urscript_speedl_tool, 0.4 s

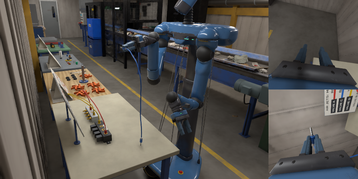R -51 214 1191, -79 21 -57, 17 98 12, 15. L 313 665 1003, 31 71 -63, -90 0 -45, 42. Base. Camera 795, 0 37 93, 100 -1 0

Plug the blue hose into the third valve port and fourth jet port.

speedl(in_tool([0.007, 0.079, 0.010, -0.07, 0.05, -0.01]), a=5) # right
rq_move(254) # right
speedl(in_tool([0.000, 0.000, 0.000, 0.00, 0.00, 0.00]), a=5) # left
rq_move(140) # left
set_base([0.000, 0.000, 0.000])
